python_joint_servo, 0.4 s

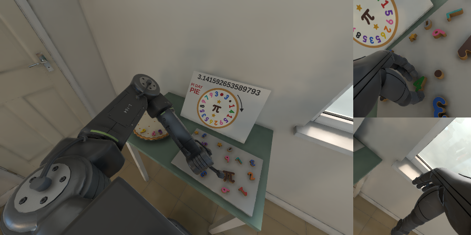R joints 140 67 -125 109 87 -67 41, 522 -319 327, 0 0 -100, 100 0 0, 81, tips 13 -10 103, 18 89 104, 3 90 105, -11 90 102, -24 88 86. L joints 91 30 -127 127 32 -79 124, 419 95 30, 0 0 -100, -99 -14 0, 28, tips 13 -19 105, 20 -60 105, 5 -59 105, -8 -33 55, -18 -33 50. Torso joints 708. Base. Camera 122 45 583, 59 41 -69, 57 -82 0
right.servo_j([2.440, 1.165, -2.180, 1.896, 1.523, -1.161, 0.714])
right.gripper.move(0.081)
right.move_thumb(0.013, -0.010, 0.103)
right.move_index(0.018, 0.089, 0.104)
right.move_middle(0.003, 0.090, 0.105)
right.move_ring(-0.011, 0.090, 0.102)
right.move_little(-0.024, 0.088, 0.086)
left.servo_j([1.596, 0.526, -2.212, 2.221, 0.561, -1.374, 2.156])
left.gripper.move(0.028)
left.move_thumb(0.013, -0.019, 0.105)
left.move_index(0.020, -0.060, 0.105)
left.move_middle(0.005, -0.059, 0.105)
left.move_ring(-0.008, -0.033, 0.055)
left.move_little(-0.018, -0.033, 0.050)
torso.move(0.708)
base.move(0.000, 0.000, 0.000)

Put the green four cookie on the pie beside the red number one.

left.servo_j([1.588, 0.514, -2.227, 2.207, 0.547, -1.365, 2.170])
